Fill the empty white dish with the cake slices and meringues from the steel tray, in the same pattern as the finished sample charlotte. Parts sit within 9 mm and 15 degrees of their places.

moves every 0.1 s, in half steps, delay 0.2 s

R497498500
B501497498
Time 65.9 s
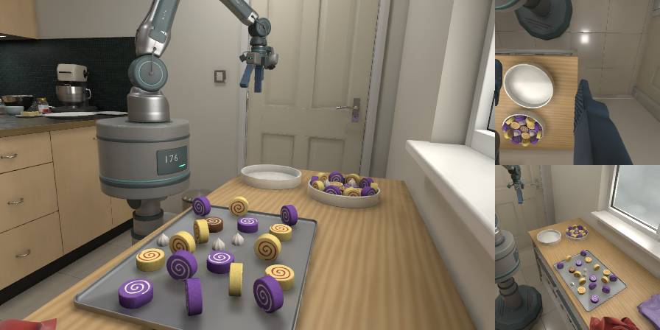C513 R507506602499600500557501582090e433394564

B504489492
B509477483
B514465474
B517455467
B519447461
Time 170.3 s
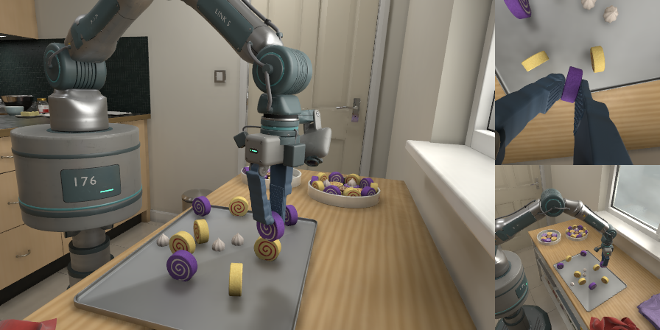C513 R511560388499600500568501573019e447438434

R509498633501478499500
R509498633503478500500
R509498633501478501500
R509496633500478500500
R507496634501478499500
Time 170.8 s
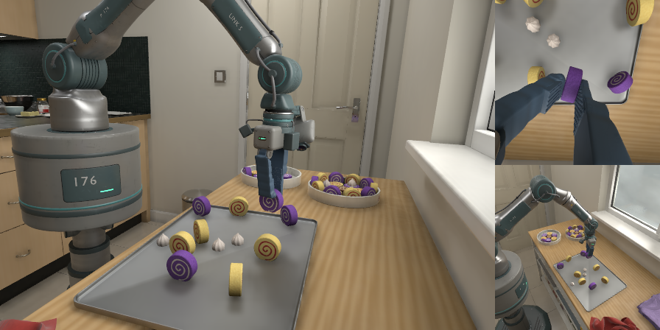C513 R514560422499600500553501585019e450429452

R509496633503478500500
R509498633503478500500
R509498633503478500500
R509496633501478499500
R509496633500476500500
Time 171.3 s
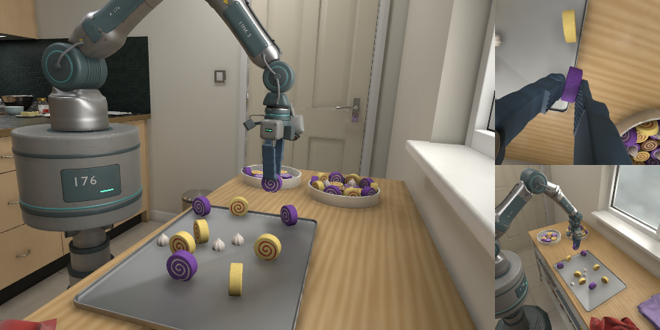C513 R516560457499600499535501594019e452425470

R509496633501476501500
R509498633503478500500
R509500633503478500500
R509502630501478499500
R509502616501482499500
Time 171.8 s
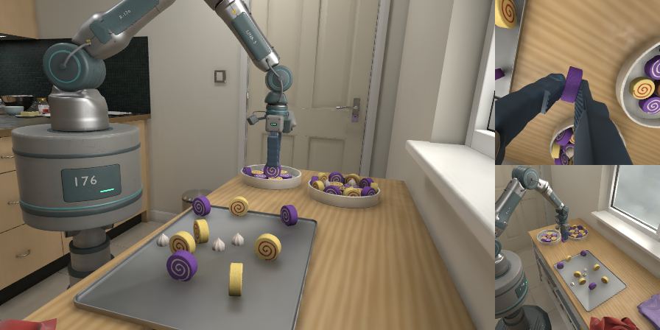C513 R519560491499600499515501599019e453426489

R504502595503486500500
R503502565503490500500
R501500541501492499500
R500498520
hold
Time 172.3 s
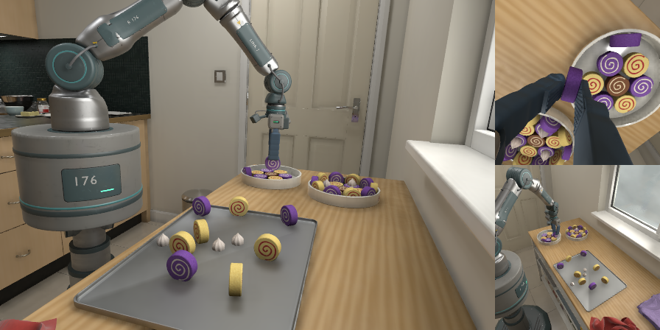C513 R520561515499600499501501600019e454430501

hold
hold
hold
R499518499
R501538496500502500500
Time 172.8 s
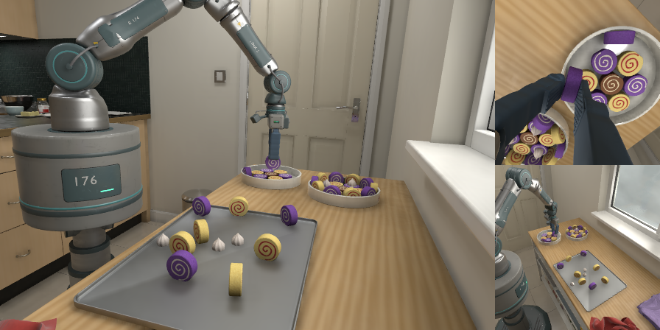C513 R521561517500600500500500600019e454430501

R500554497
R500552500
R499540501
R497524500
R497514500
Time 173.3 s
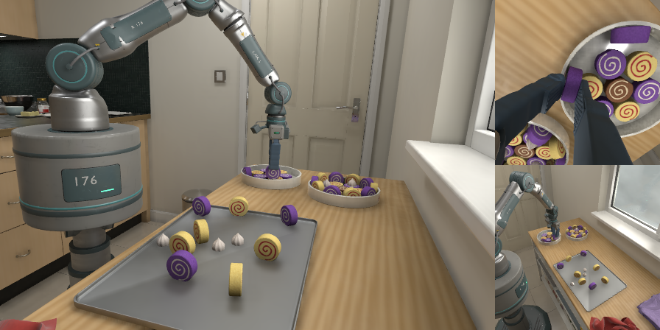C513 R521573517499600500501500600019e459437502

R497510500
R497506500
R497502500
R497500500
R499498501500500500507
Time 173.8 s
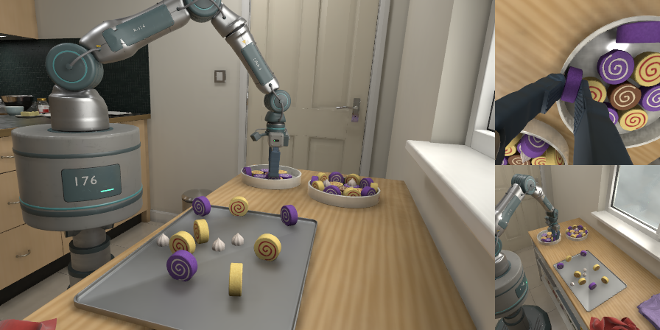C513 R521577516499600500501500600019e460439502

R499498501
hold
hold
hold
hold
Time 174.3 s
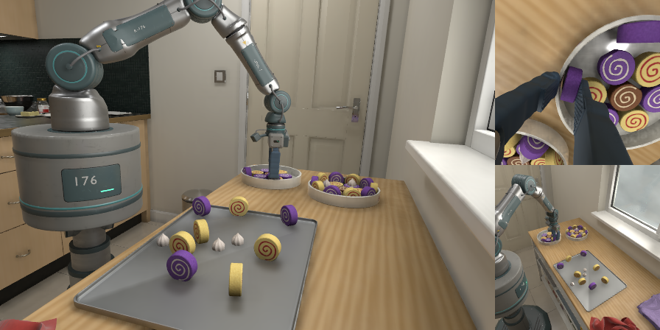C513 R521577517499600500501500600026e461440502

R497494503
R497488503
R497468503
R497450500
R496450493
R496466482500502500500
R493482459
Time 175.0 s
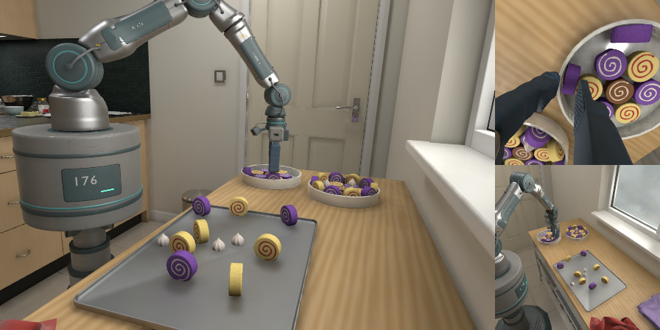C513 R521569516500600500501500600026e457434501

R491488435500506500500
R488492401500508500500
R486494378500510500504
R484496366500510500500
R483498364499510501500
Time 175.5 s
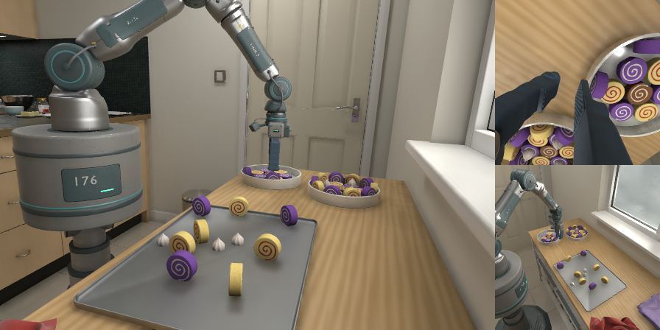C513 R519567497499600500506500600026e456430490

R484498366499510501500
R484498366497510500500
R484498366499510499500
R484496366499510499500
R484496366497510500500
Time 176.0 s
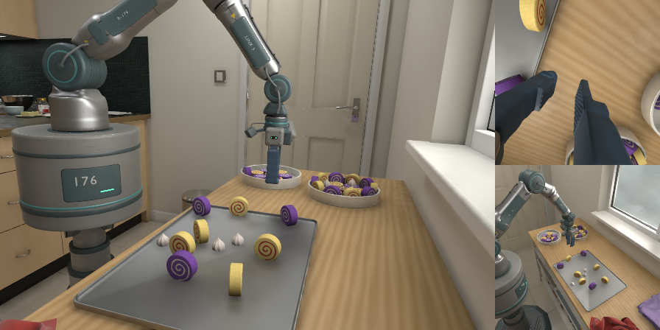C513 R516567462499600501515499599030e455429470

R484498366497510500500
R484498366499510501500
R484498366499510501500
R484498366497510500500
R484500369499510499500
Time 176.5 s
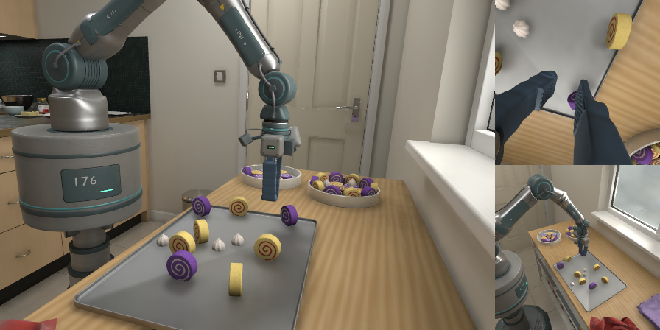C513 R513567427499600501524499597030e452433451

R486498384499508499500
R489500407497508500500
R491498435
R493498459
R496498479499502499500
